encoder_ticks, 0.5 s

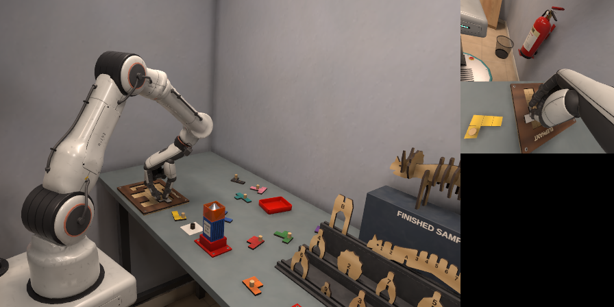R joints -15 31 95 9 86 -155, 521 232 38, 3 -2 -100, -62 78 -3, 2, tips 21 53 177, 34 76 178, 9 76 178, -14 58 88, -30 57 79. Torso joints 493. Base. Camera -255 -775 665, 70 62 -34, 67 -74 5
1882,2402,3132,2152,3024,285,2,21,53,177,34,76,178,9,76,178,-14,58,88,-30,57,79,493,0,0,2048

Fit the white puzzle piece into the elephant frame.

1890,2415,3125,2155,3040,255,0,22,56,176,33,75,177,9,75,178,-15,58,87,-30,57,80,493,0,0,2048
